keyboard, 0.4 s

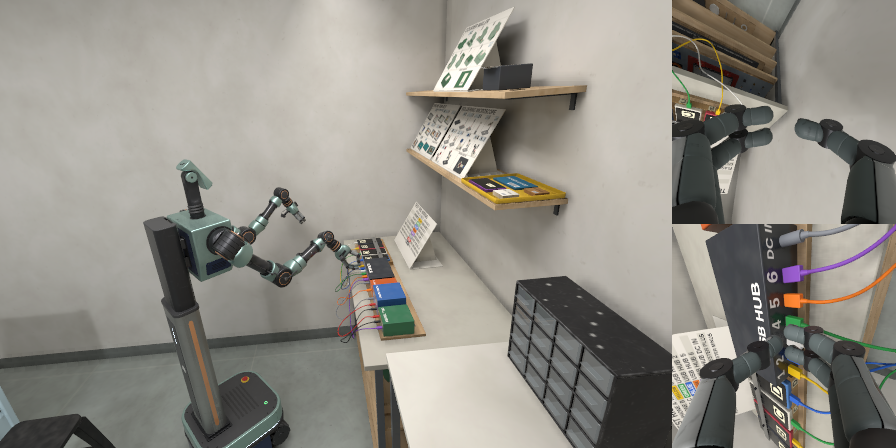R 47 878 1675, 66 75 4, -75 67 -4, 1, tips 0 -10 144, 12 8 145, -12 8 145. L -275 736 2040, 37 87 32, -54 -8 84, 19, tips 0 18 130, 12 -17 131, -12 -18 131. Base. Camera 1800, -3 35 93, 100 8 0

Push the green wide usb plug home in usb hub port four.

R> d7 f17 w1 z9
